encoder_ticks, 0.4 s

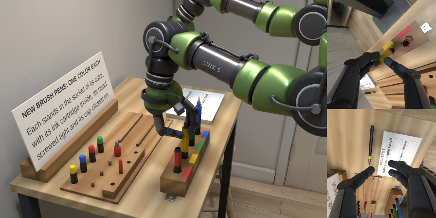R joints 19 2 99 23 -68 144, 525 -332 139, 0 0 -100, -97 -25 0, 30, tips 0 -24 145, 12 23 147, -12 23 146. L joints -24 1 98 -10 -94 -114, 400 32 116, -36 -33 -87, 64 59 -49, 10, tips 0 14 145, 12 -12 146, -12 -14 146. Torso joints 822. Base. Camera 194 777 585, 29 -83 -47, -94 -33 1
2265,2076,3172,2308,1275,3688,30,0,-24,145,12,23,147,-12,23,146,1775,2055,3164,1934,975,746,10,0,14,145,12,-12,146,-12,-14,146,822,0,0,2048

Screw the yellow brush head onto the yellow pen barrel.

2266,2075,3173,2309,1274,3687,30,0,-24,145,12,23,147,-12,23,146,1722,2107,3103,2001,1050,234,0,0,11,144,12,-9,145,-12,-12,145,822,0,0,2048
